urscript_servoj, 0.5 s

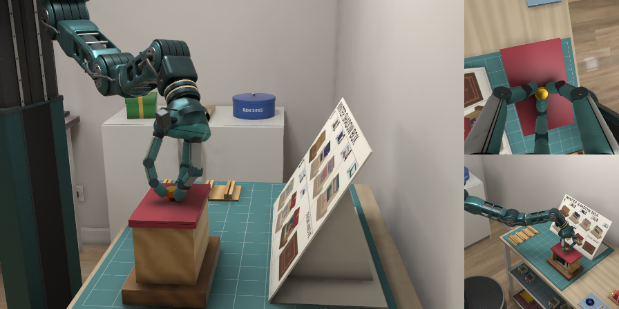R joints 31 65 45 -7 -64 165, 631 -395 173, -5 -30 -95, -93 36 -7, 17, tips 0 -16 152, 15 8 151, -15 9 151. Torso joints 654. Camera 1097 -1142 503, -41 87 -29, 91 42 -1
servoj([0.5430, 1.1431, 0.7838, -0.1204, -1.1222, 2.8748])
rq_move(226)
set_thumb([0.000, -0.016, 0.152])
set_index([0.015, 0.008, 0.151])
set_middle([-0.015, 0.009, 0.151])
set_torso([0.654])

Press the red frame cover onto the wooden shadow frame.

servoj([0.5468, 1.1573, 0.6761, -0.1213, -1.0408, 2.8845])
rq_move(197)
set_thumb([0.000, 0.019, 0.128])
set_index([-0.025, -0.015, 0.114])
set_middle([0.024, -0.014, 0.116])
